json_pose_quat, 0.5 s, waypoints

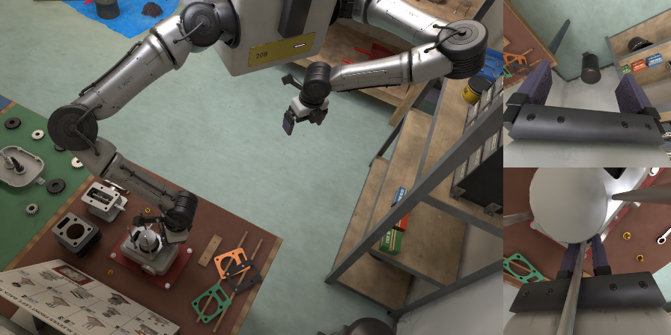R 343 -451 95, -3 -28 -96, -99 14 -1, 16. L 250 12 319, 0 0 -100, 0 100 0, 94. Base. Camera 774 -526 1164, -44 33 -84, 44 89 12
{"right": {"position": [0.343, -0.451, 0.095], "rotation": [0.107, 0.650, -0.746, 0.097], "gripper": 0.016}, "left": {"position": [0.250, 0.012, 0.319], "rotation": [0.000, 0.000, -1.000, 0.000], "gripper": 0.094}, "base": [0.000, 0.000, 0.000]}

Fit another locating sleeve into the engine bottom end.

{"right": {"position": [0.343, -0.451, 0.116], "rotation": [0.110, 0.648, -0.748, 0.095], "gripper": 0.017}, "left": {"position": [0.251, 0.012, 0.319]}}
